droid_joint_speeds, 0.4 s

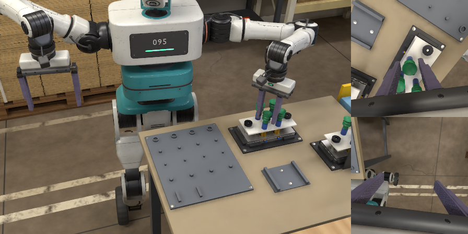R joints -12 126 31 106 -52 94 -149, 370 -348 256, 0 0 -100, 0 -100 0, 128. L joints 89 76 -75 121 -83 102 1, 363 344 109, 0 0 -100, -70 -72 0, 45. Torso joints 342. Base. Camera 1365 -159 991, -76 14 -64, 17 99 1

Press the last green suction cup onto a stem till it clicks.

[0.00, 0.00, 0.00, 0.00, 0.00, 0.00, 0.00, 0.00, 0.20, -0.14, 0.17, -0.13, 0.21, 0.31, 0.07, 0.65, 0.000, 0.000, 0.000, 0.000]
